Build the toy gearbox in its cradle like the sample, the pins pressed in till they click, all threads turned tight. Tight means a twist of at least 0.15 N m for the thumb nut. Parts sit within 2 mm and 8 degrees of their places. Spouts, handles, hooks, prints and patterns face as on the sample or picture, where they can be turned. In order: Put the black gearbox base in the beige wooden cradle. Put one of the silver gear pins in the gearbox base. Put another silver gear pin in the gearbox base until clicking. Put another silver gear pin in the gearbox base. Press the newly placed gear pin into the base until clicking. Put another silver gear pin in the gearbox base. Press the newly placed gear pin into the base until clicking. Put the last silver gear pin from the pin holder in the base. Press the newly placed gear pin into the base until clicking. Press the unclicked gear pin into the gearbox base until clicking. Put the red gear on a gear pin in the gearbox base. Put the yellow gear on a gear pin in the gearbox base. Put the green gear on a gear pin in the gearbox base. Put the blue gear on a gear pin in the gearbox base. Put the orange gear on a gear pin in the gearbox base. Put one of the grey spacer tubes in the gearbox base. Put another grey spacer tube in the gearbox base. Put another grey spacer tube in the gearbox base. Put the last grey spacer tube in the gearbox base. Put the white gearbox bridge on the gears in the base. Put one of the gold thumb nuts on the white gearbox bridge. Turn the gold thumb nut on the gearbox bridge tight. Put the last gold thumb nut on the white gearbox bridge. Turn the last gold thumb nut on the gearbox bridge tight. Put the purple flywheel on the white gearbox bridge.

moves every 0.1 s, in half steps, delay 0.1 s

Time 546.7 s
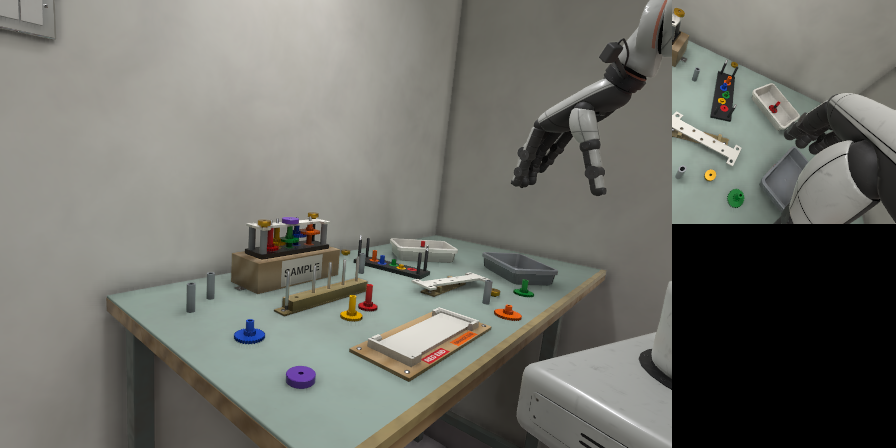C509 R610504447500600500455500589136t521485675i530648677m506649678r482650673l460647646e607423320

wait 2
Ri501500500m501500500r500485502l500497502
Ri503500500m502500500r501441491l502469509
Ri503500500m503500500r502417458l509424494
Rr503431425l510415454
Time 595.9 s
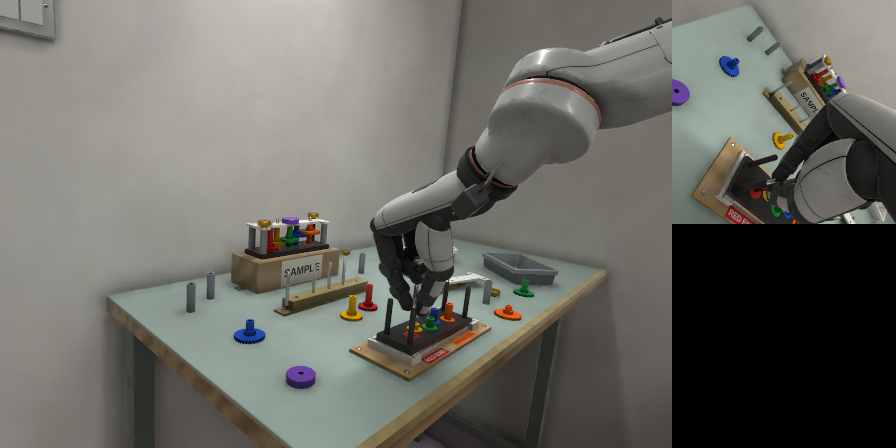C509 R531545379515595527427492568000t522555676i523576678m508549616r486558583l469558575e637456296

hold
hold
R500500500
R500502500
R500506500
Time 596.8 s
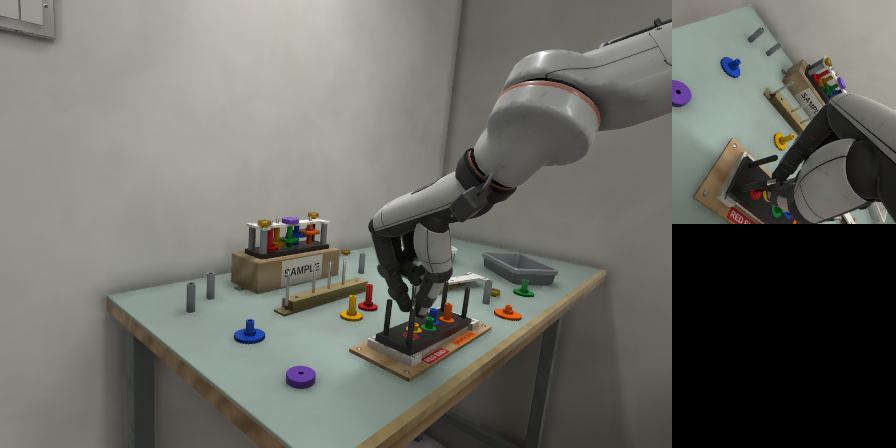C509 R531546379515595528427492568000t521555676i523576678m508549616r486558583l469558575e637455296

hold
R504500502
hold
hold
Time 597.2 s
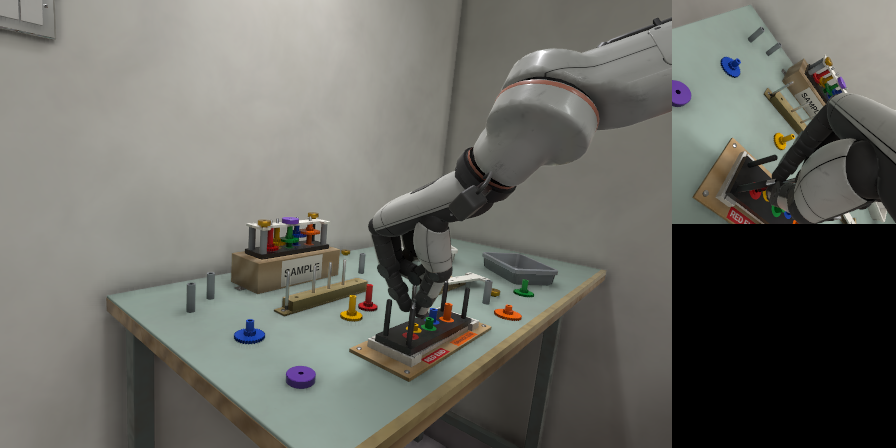C509 R531545379515595527427492568000t522555676i523576678m508549616r486558583l469558575e637456296

hold
R503498504
R504498506
R504498506
R504498506
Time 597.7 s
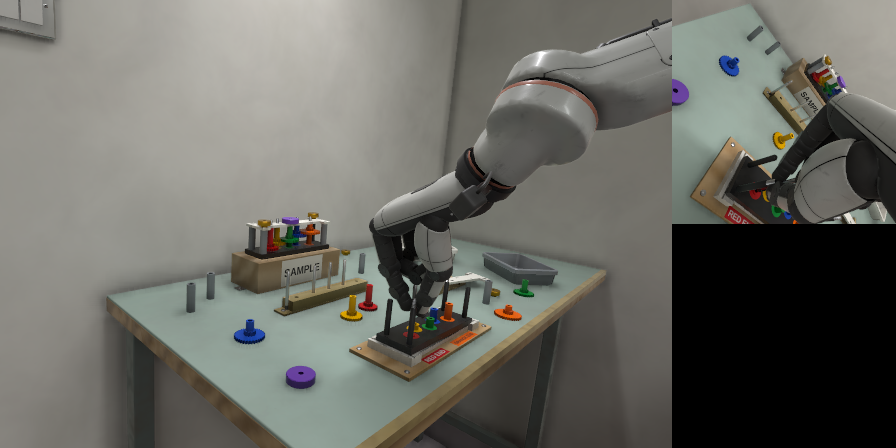C509 R531545380515595527427492568000t522555676i523576678m508549616r486558583l469558575e637456296

R503500504
R502504501
R501506498
R501504498
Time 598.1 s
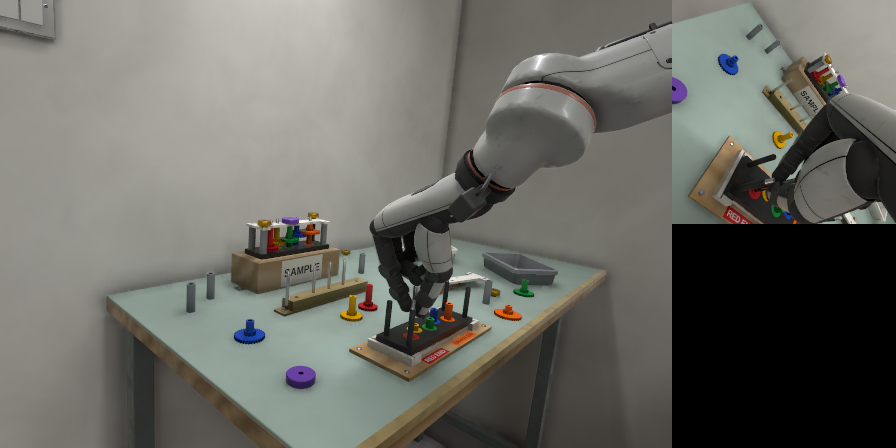C509 R531546380515595527427492568000t522555676i523576678m508549616r486558583l469558575e636455296

hold
R503500499
hold
hold
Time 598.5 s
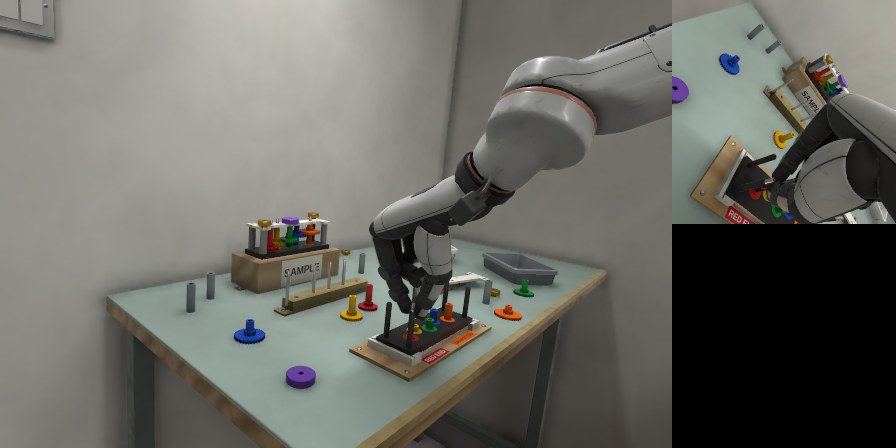C509 R531546380515595527427492568000t522555676i523576678m508549616r486558583l469558575e636455296

hold
R503504499
R503508499
R503510499
R504514500
R504516500
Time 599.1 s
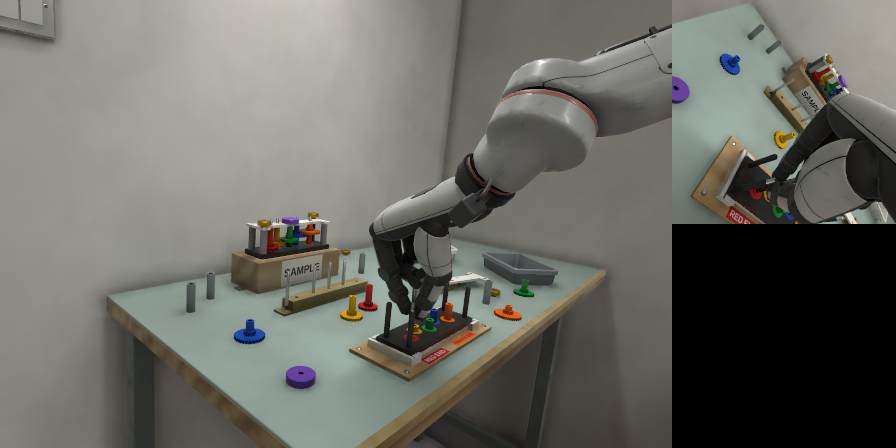C509 R531547380515595528427492568000t521555676i523576678m508549616r486558583l469558575e636455296

R504516500
R504514502
hold
hold
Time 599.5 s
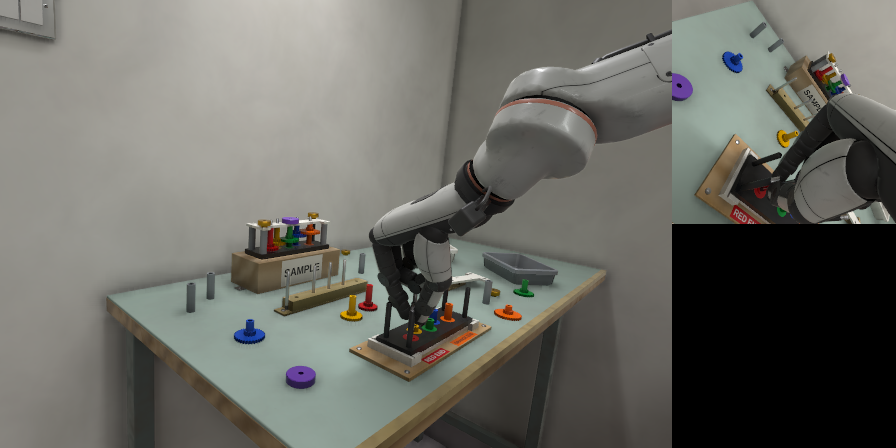C509 R531549380515595528427492568000t521555676i523576678m508549616r486558583l469558575e636455296

hold
R503510499
R502516496
R503520499
R503518499
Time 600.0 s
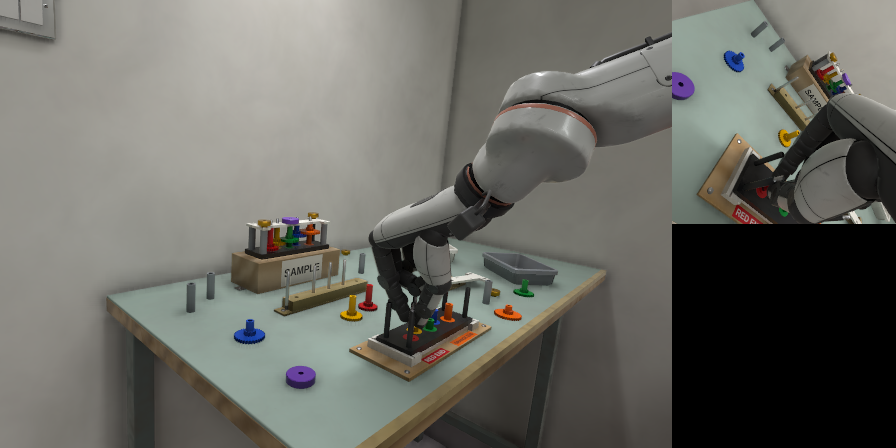C509 R531550379515595528427492568000t522556676i523575677m508549616r486558583l469558575e635455297

R504518500m500499504
hold
Rm500499505
Ri501492497
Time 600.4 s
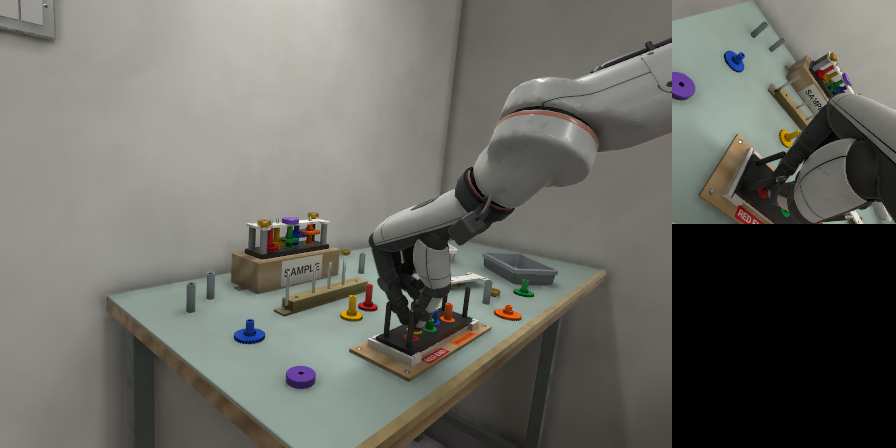C509 R531550380514595528427491568000t522557676i524573677m508549616r486558583l469558575e635455297

R504518500m499500506
R504522500
R504526500
R504526500
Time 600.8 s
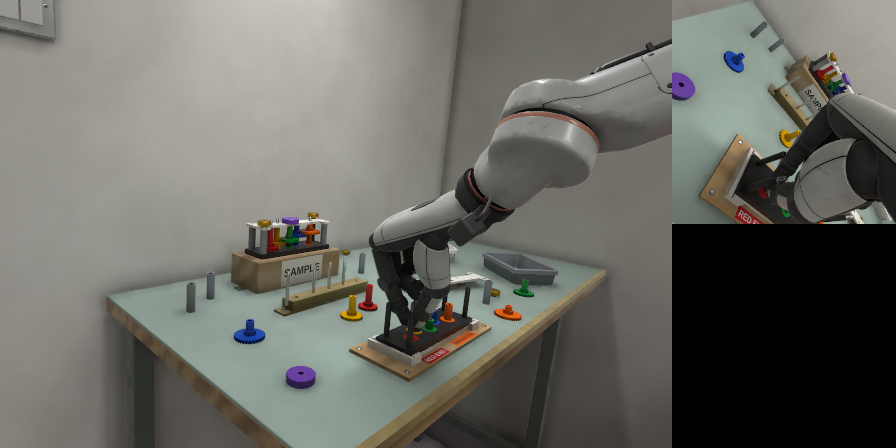C509 R531551380514595528428490568000t523557676i524573677m507548618r486558583l469558575e635455297

Rm501500505
Rm502500506
Rm502501506
R503526499m502502507
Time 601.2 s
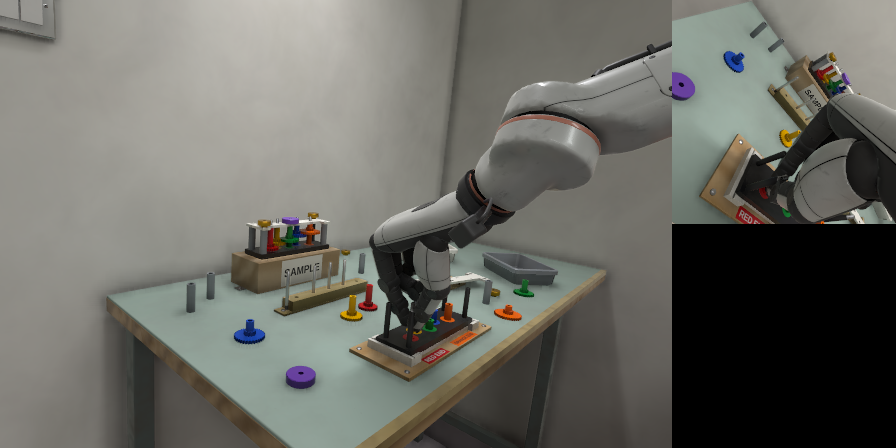C509 R531551380513595528428490568000t524558675i524572677m508547618r486558583l469558575e635455297

R503530499m501502508
R504534500m500503508
R505536498m499500505
Rm498500506
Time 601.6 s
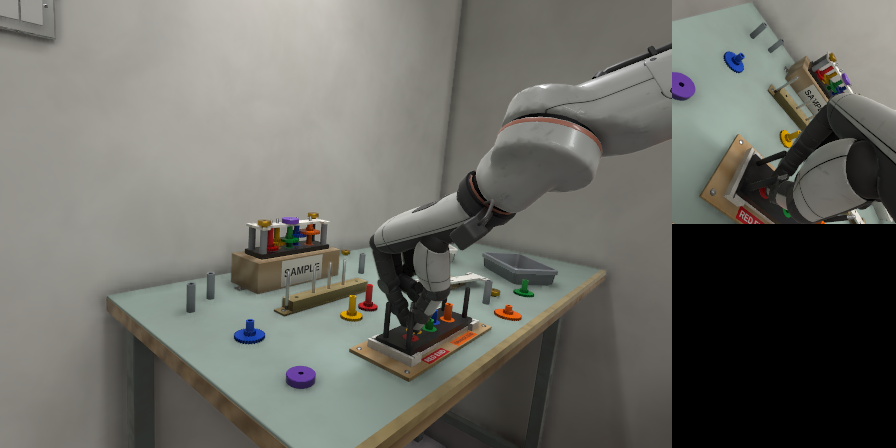C509 R531551380512595528427489568000t525558675i524572677m509548618r486558583l469558575e635455297

Rm498501506
Rm499502507
Rm500503508
R499500502500500500500m501503509
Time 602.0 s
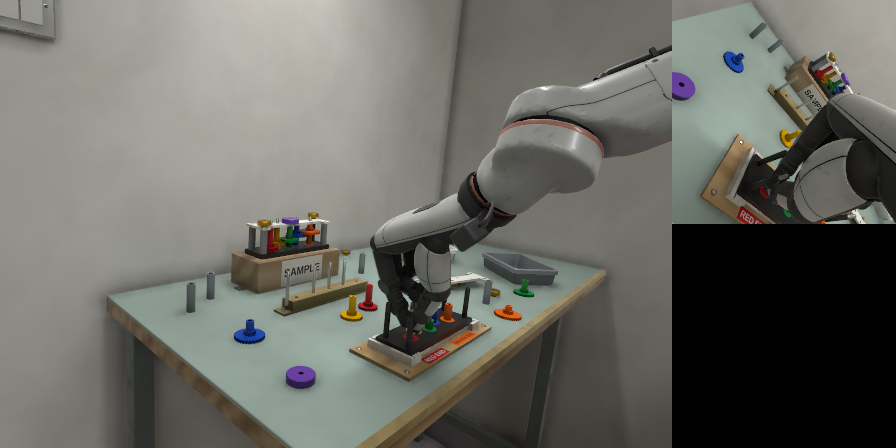C509 R531551380512595528428489568000t524558675i524572677m507547618r486558583l469558575e636455296

Rm502504509
Rm502504509
hold
Rm501503508
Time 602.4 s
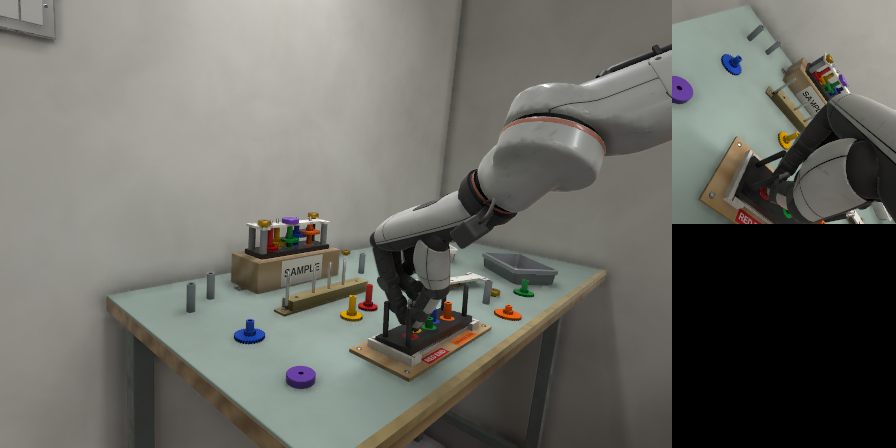C509 R531550380511595529428488568000t525558675i524573677m509548621r486558583l469558575e636456296

R502506501t499506498i501495498m501502504
R502500501t499501499i500499499m500500501
R502490501t500498499i500502500m499500500l499500500
R501476503497500496500t500498499i500502500l499500500
R499466502497500496500t500497500i500503500m500500501l501500500
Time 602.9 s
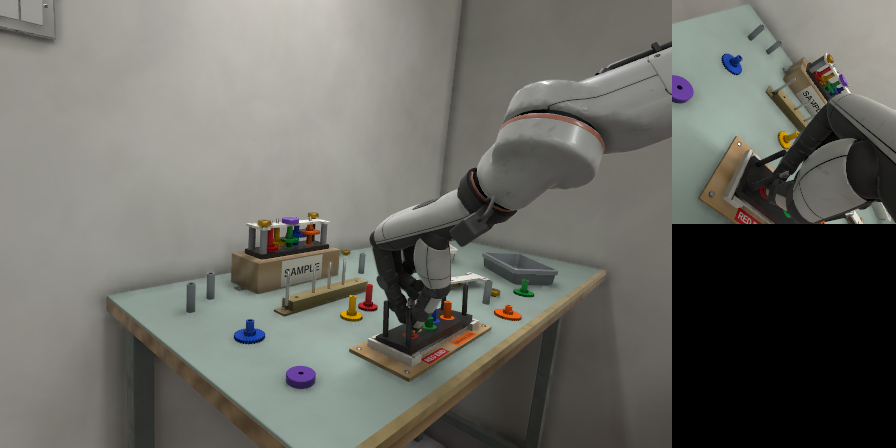C509 R531550380512595529428489568000t525556675i524575677m508548620r486558582l469558575e637456296

R500460500497500496500t500497500i500504500l501500500
R500460500498500495500t498493501i498509501m501503498r500499503l501500502
R500466500t496494501i498509501m500507489r500499506l500499502
R500476500497500496500t497496501m500509486r500499505l501497505
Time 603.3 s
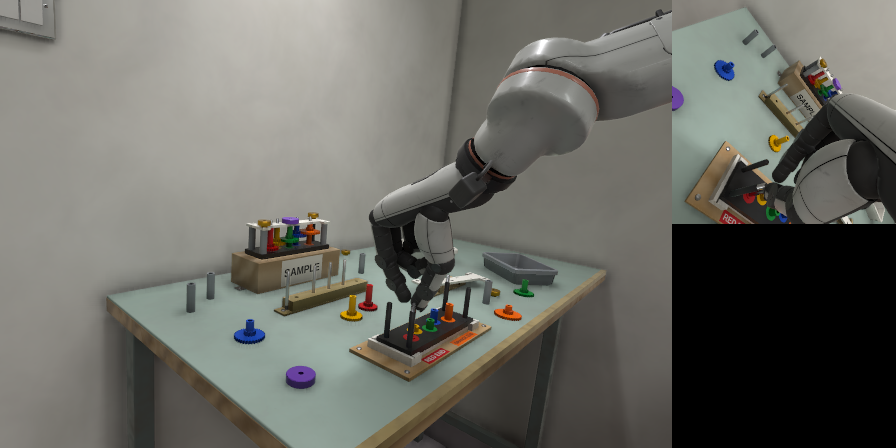C509 R531542380515595527428492569000t525552675i524579677m509549621r486558583l469558575e637456296

Rm500506493l501498505
Ri500502501m500503499r500500503l501500503
R503500499m500502500r500500503l501500502
Rr500500503l500500503
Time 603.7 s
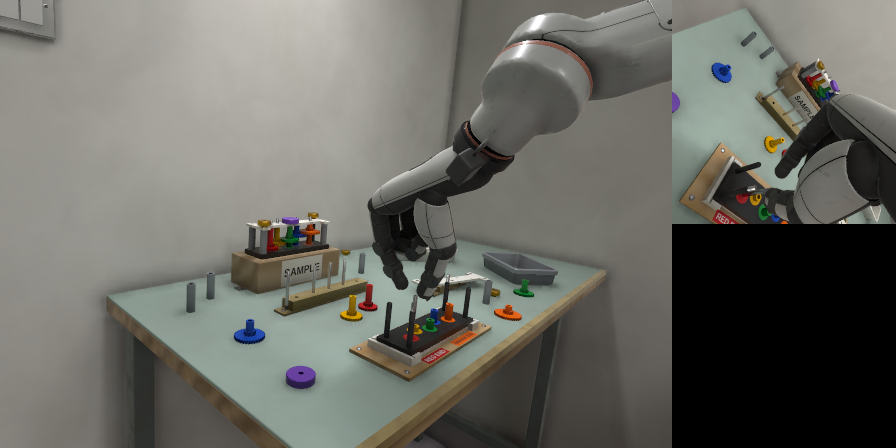C509 R530539380517595526427494569003t522547676i522586678m509558609r486557589l470556581e637456296

R502494501r500500503
R499480506m500501499r500500503l500500502
R497468514
R490472530m500501499l501500501
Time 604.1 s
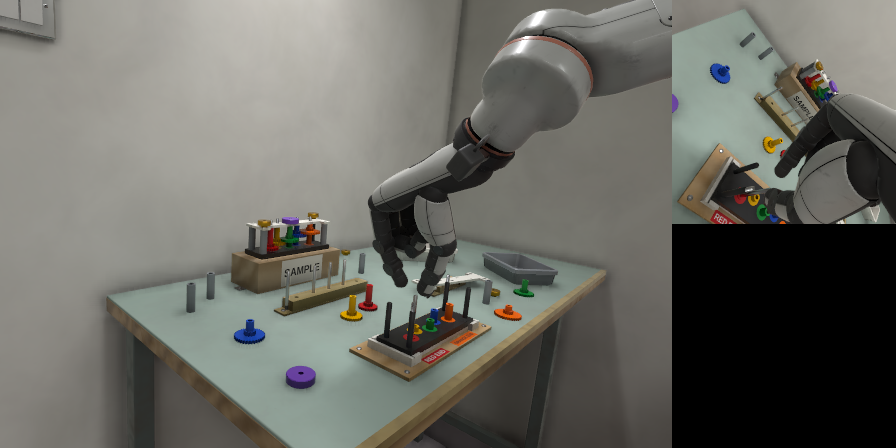C509 R530537380516595526428494569004t522547676i522586679m509560608r486557593l469556584e637456296

R481480553m500501499
R471492577m500501499
R465500590501498503500m500501498
R463504598m500501499
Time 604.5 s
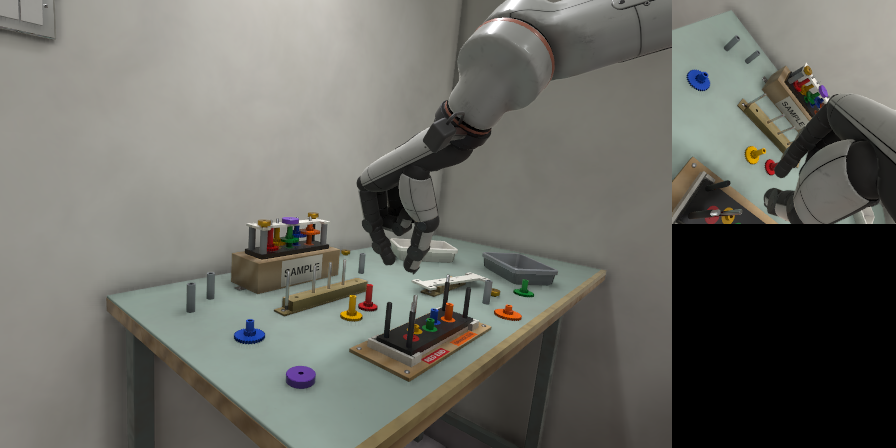C509 R526532391517595526428494569005t522547676i522586679m509561607r486557594l470556584e629455300

R463502598
R462502600504500502500
R463502598
R466502592
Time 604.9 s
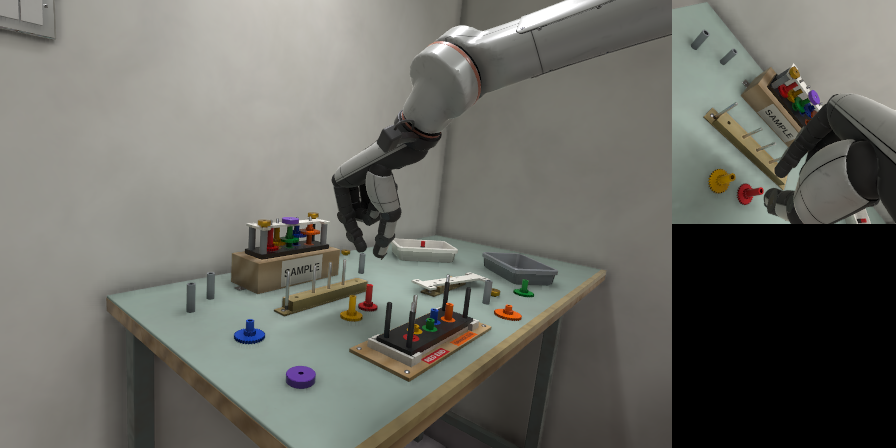C509 R517534413517595525427495568005t522547676i522586679m509562606r486557594l470556585e613456312

R469506585
R474516567
R484528546
R491540522
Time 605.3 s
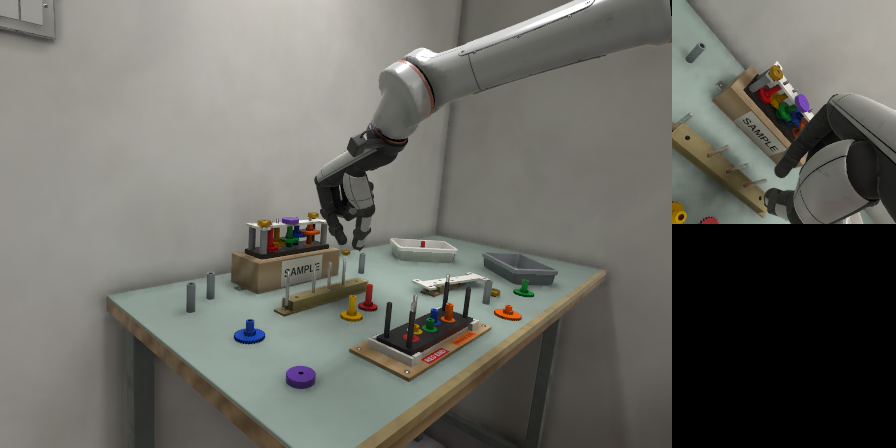C509 R510536431517595525427495568005t522547676i522586679m509562606r486557594l470556585e602460325

R498550508
R502552501
R504548497
R504538497
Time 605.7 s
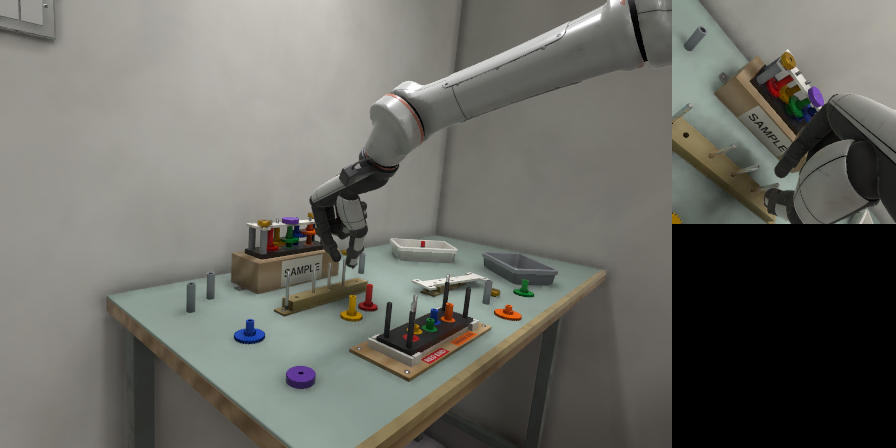C509 R508547434516595526427494568005t522547676i522586679m509562606r486557594l470556585e599462328

R501526498
R501512498
hold
hold
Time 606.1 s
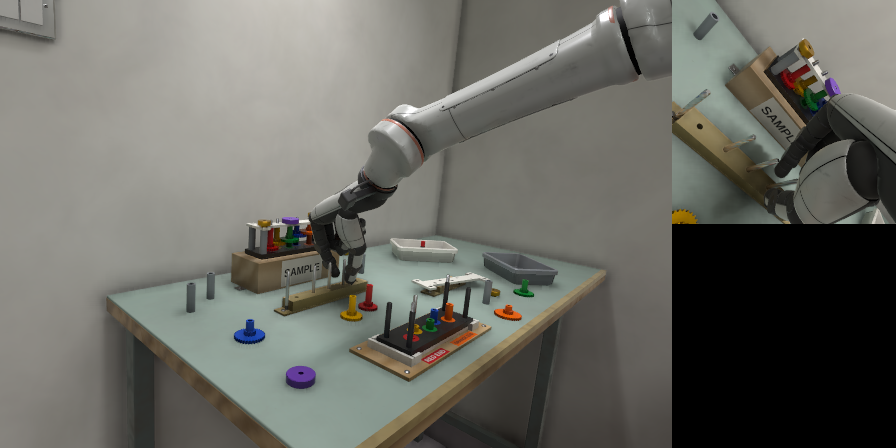C509 R508553434516595527427493568005t522547676i522586679m509562606r486557594l470556585e598463329

R503498499
Ri500499500
Rt499504500i500495500
R505498498
Rt500504500i501495500
Rt500504500i500495500
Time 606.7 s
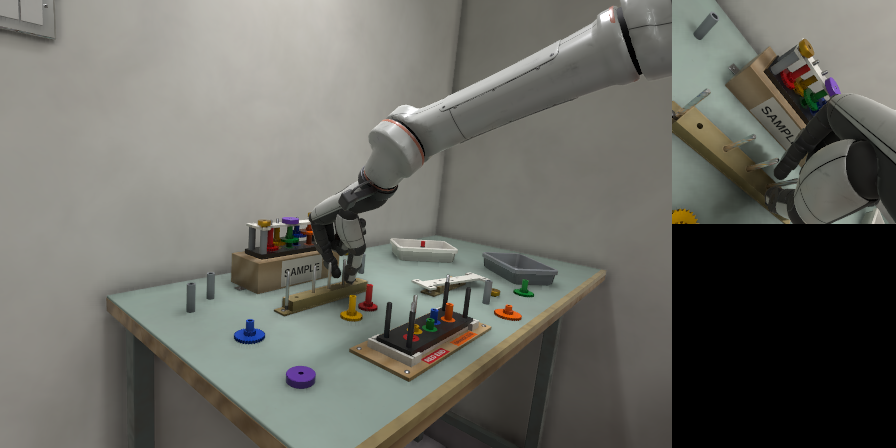C509 R509553434516595527427493568001t521550676i522582679m509562606r486557594l470556585e598463329

Rt500504500i500495500
Rt500504500i500495500
Rt501500500i500498499
Rt501504498i501493497m500500498r500501499l500500499
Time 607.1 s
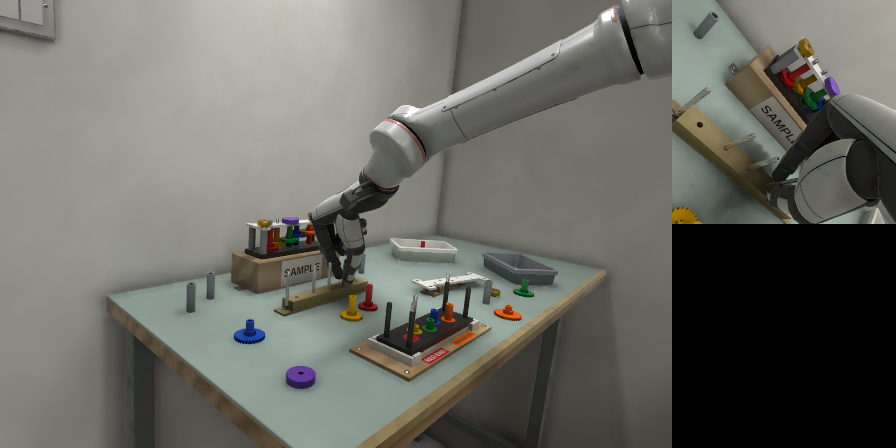C509 R509553434516595527427493568000t521554677i523578679m509562606r486557594l470556585e598463329

Rt501509497i502489496m500499495r500500496l500500496
Rt501513496i502488496r500500496l501500496
Ri502488496m500500495r500500496l501501496
Rm500500495r500500496l501501496
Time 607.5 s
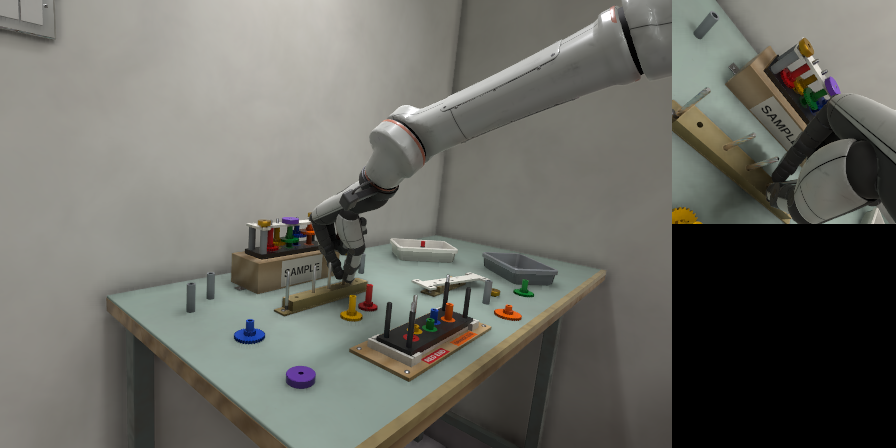C509 R509553434516595527427493568000t521554676i523576678m509561601r486557590l470556581e598463329

Rr500501496
Rm500500496r500501496l500501497
Rm500500496r500501496l500501497
hold
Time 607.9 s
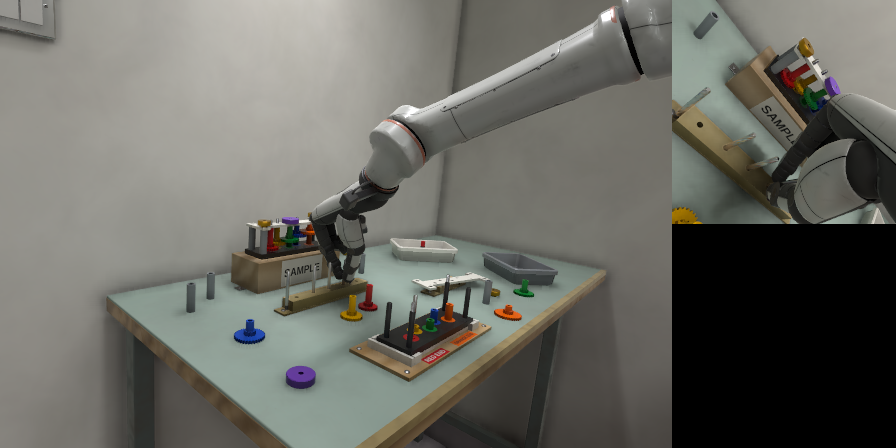C509 R509553434516595527427493568000t521555676i523576678m509561596r486557586l470557577e598463329

R503496499m500500496r500501496l500501497
hold
Rm499500503l500501498
Rm499500503
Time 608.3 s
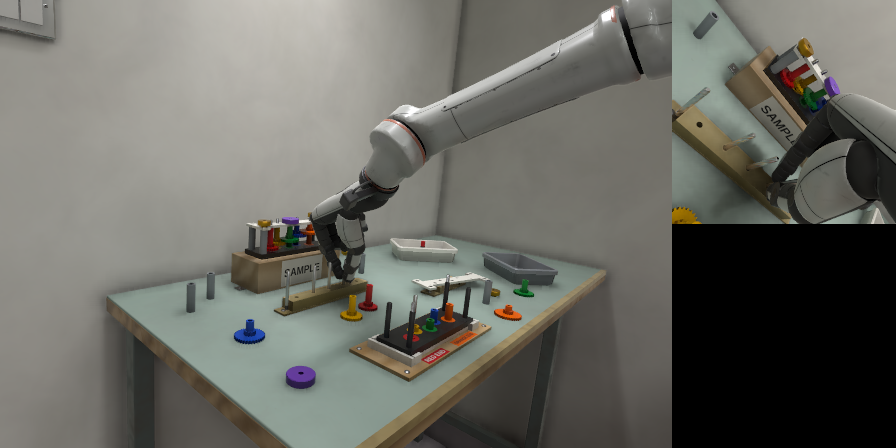C509 R509553434516595527427493568000t521555676i523576678m509562591r486558581l469559573e598463329

Rm499500503
Rm500500503
hold
Rm500499502
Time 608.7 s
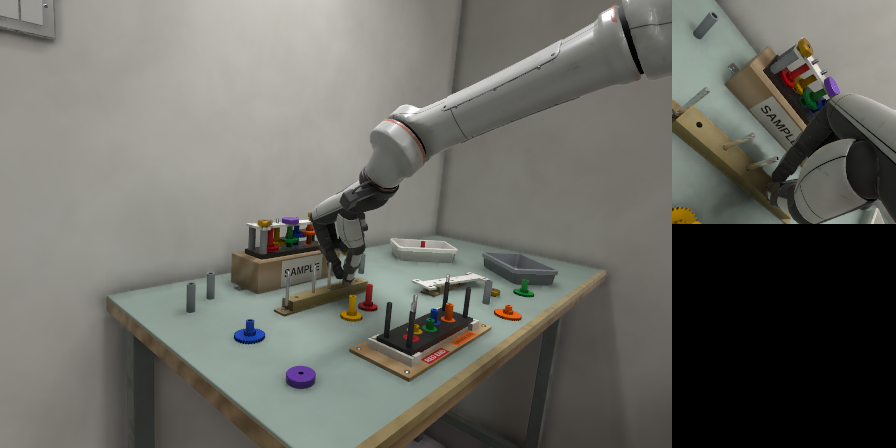C509 R509553434516595527427493568000t521555676i523576678m508561596r486558580l469559573e598463329

Rm500499501
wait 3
R502480496m500497503
R502460496
R504442493m500497503
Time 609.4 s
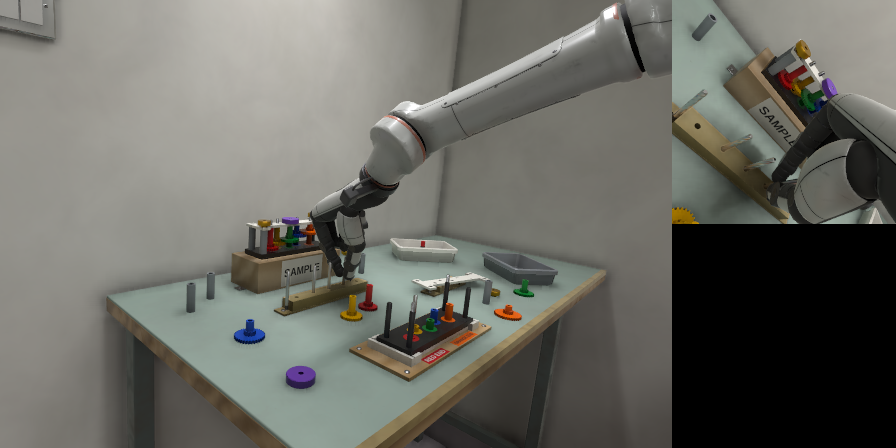C509 R509550434516595527427493568000t521555676i523576678m508559600r486558580l469559573e599463328

R509438487499498502500m500497504
R519448465
R530462443500498500500m500498504
R541474422501496498500
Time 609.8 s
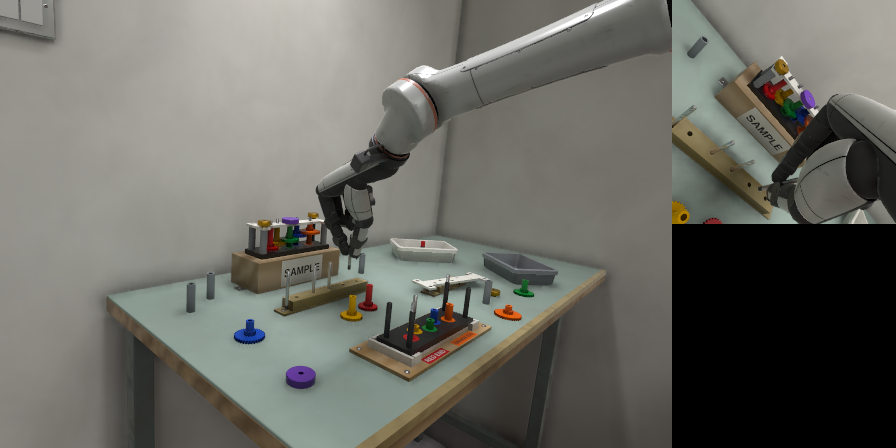C509 R511539429515595527426492567000t521555676i523576678m508555604r486558580l469559573e603460324

R548478410500494500500
R551480405
R552480403498496499500
R549480404496494498500
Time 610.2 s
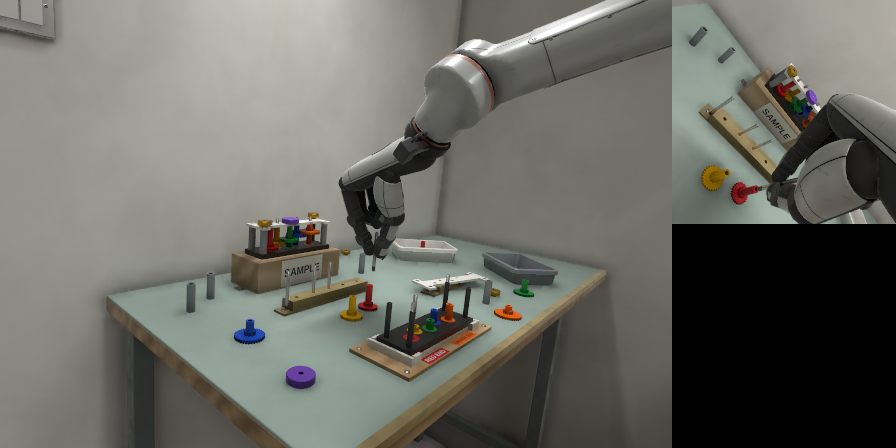C509 R521534410513595529424491564000t521555676i523576678m508554606r486558580l469559573e617455309

R548480407496494498500
R541484420
R537488434496498498500
R526492452496498498500
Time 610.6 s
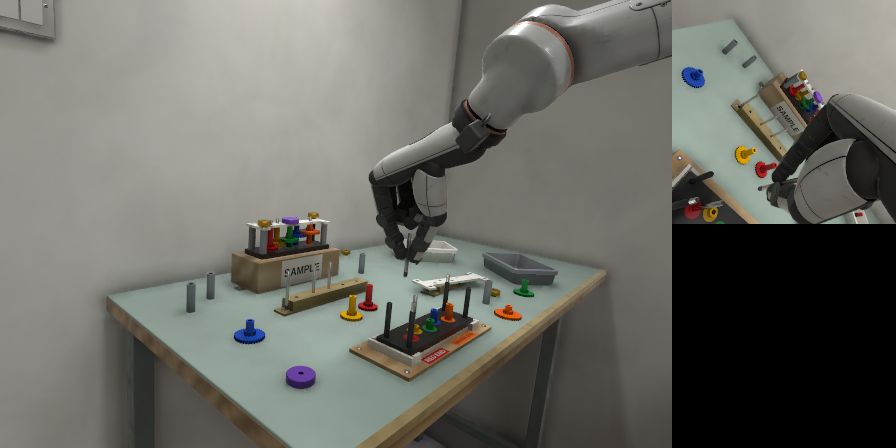C509 R531530392512595529422491562000t521555676i523576678m508554606r486558580l469559573e633455296

R518494469
R508496484
hold
hold
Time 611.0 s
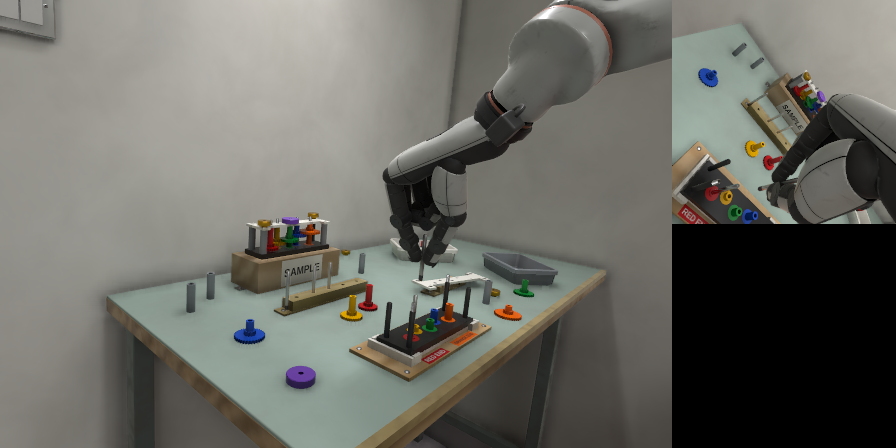C509 R534529386512595529421492561000t521555676i523576678m508554606r486558580l469559573e640456292

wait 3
R502500501
hold
R502500501
hold
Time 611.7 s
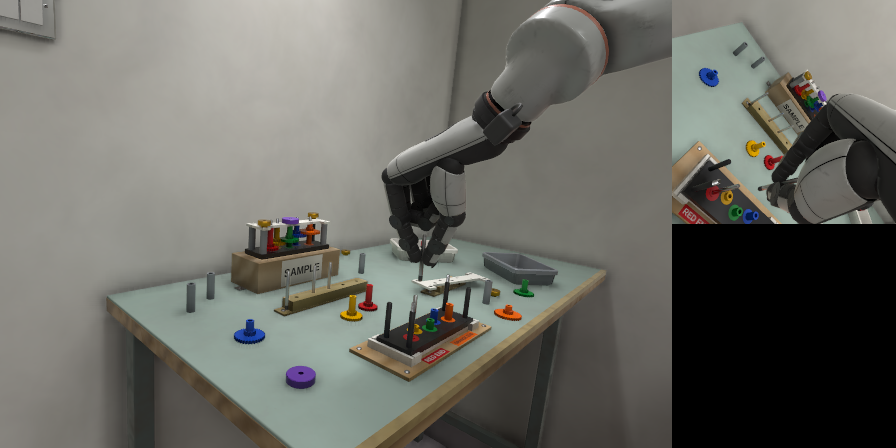C509 R534529386513595528421492561000t521555676i523576678m508554606r486558580l469559573e639456292

hold
Rm500498504
hold
Rm500498504
Rm500498504
Rm500498504
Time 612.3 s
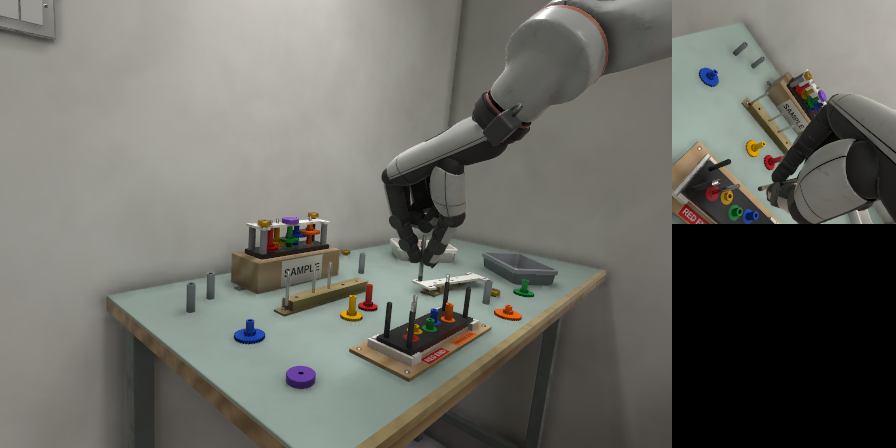C509 R534530386513595528421492561000t521555676i523576678m508552610r486558580l469559573e639456292

Rm500498504
hold
hold
hold
R503510504
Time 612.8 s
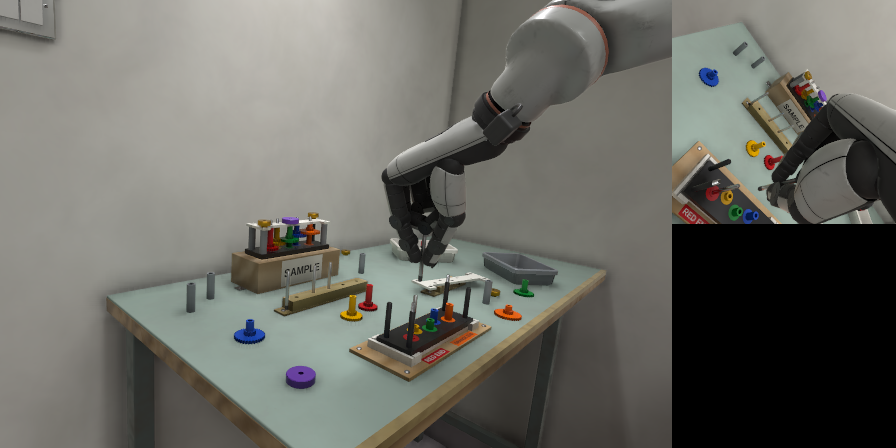C509 R534529386513595528421492561000t521555676i523576678m508550615r486558580l469559573e639456292

R502524505
R503538504
R503546499
R503548499
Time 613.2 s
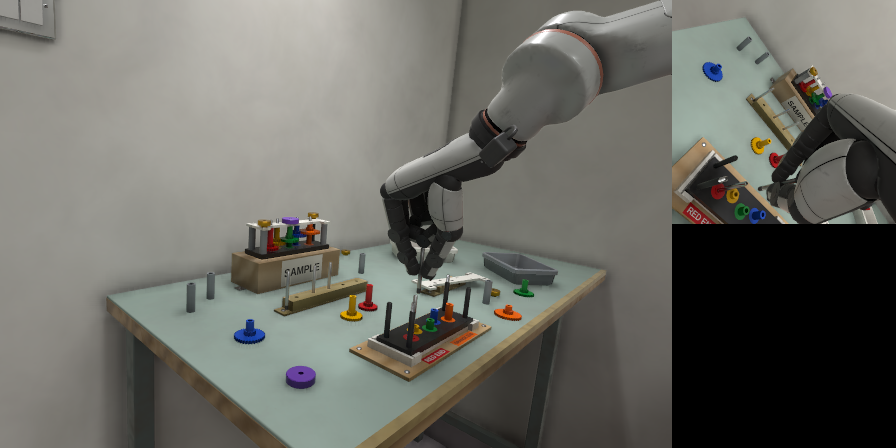C509 R534536387513595528421492561000t521555676i523576678m508550615r486558580l469559573e638456293

R501544498
R501532498
R501520498
R503510499
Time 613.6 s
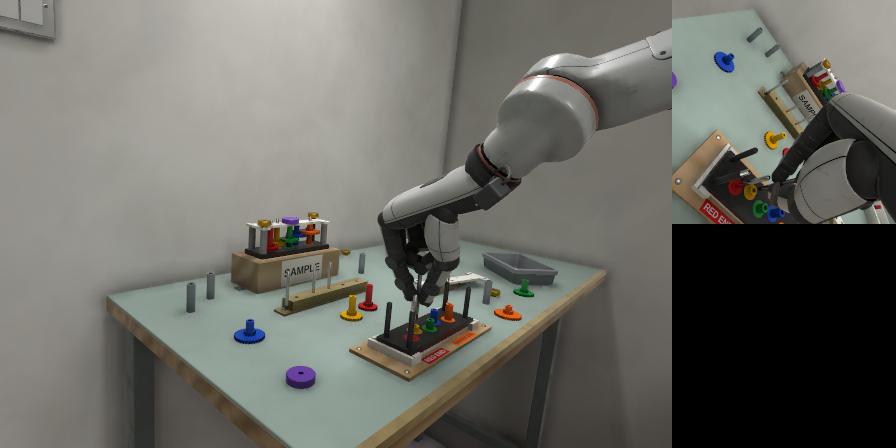C509 R534544386513595528421492561000t521555676i523576678m508550615r486558580l469559573e637456294

hold
hold
hold
R502502501
R502504501
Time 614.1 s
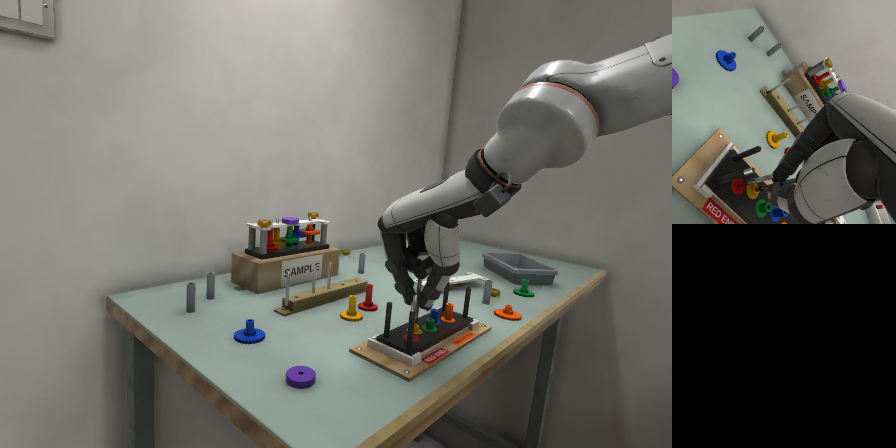C509 R534545386512595528421492561000t521555676i523576678m508550615r486558580l469559573e636456294

R503506504
R503508504
R502510501
R503510499
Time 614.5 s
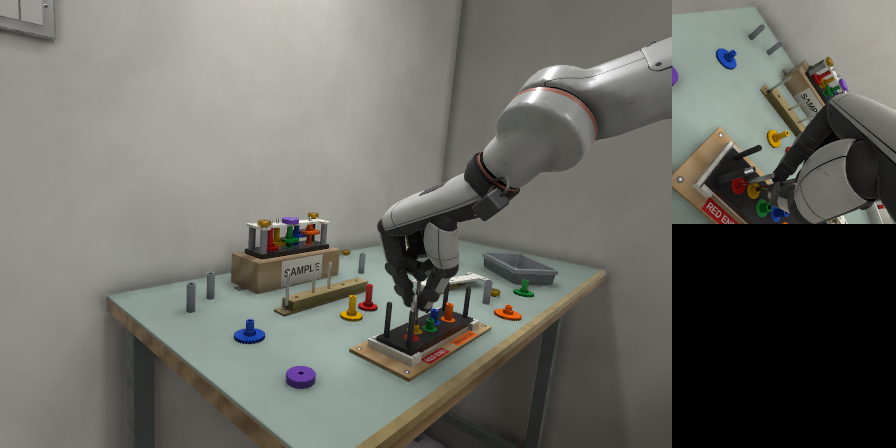C509 R534547387512595528421492561000t521555676i523576678m508550615r486558580l469559573e636456294

R503510499
R503510499
R502498501
R502496501
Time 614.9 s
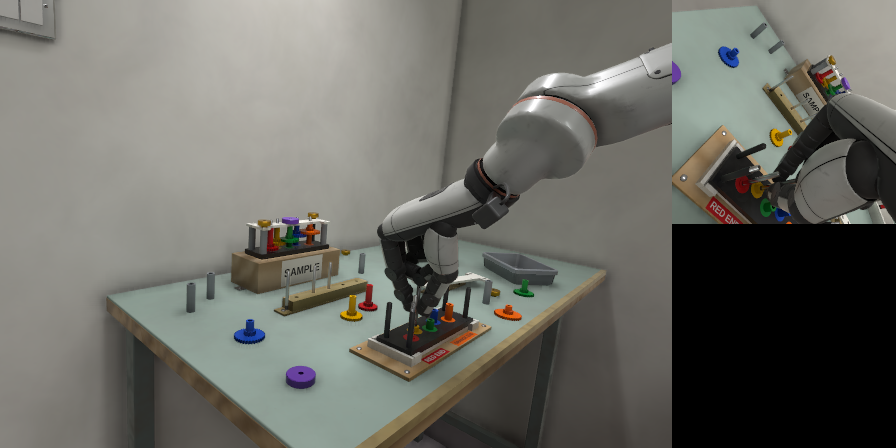C509 R534548387512595528421492561000t521555676i523576678m508550615r486558580l469559573e636455295

hold
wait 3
R501502498
R500506496
R501508494
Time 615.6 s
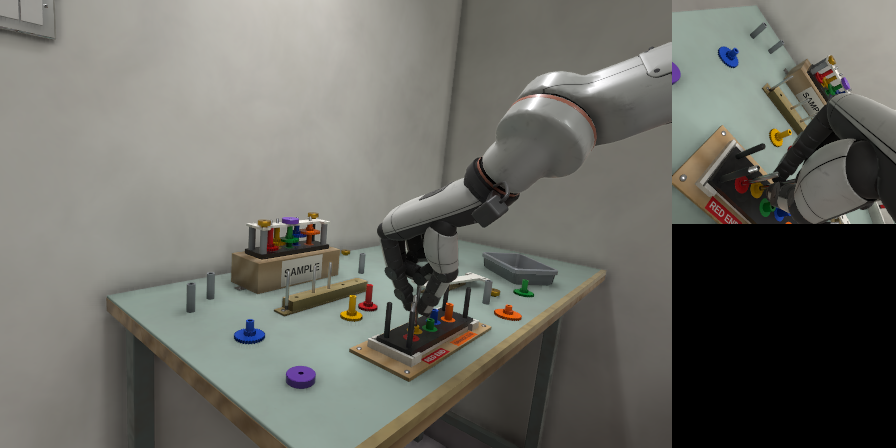C509 R534548387512595528421492561000t521555676i523576678m508550615r486558580l469559573e636455295

R503512495
R504516497500500500500
R503520499
R503522499
